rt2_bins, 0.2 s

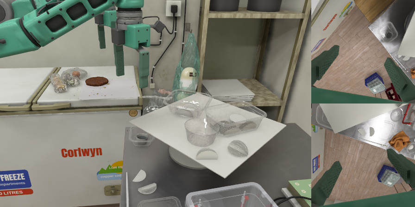R 358 -390 1198, 0 0 -100, 0 -100 0, 104. L 472 -60 1198, 0 0 -100, 0 -100 0, 104. Base. Camera 14 -934 1424, 56 71 -43, 79 -61 1

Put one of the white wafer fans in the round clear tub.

0 128 128 128 128 128 128 0 128 128 128 128 128 128 0 126 96 147
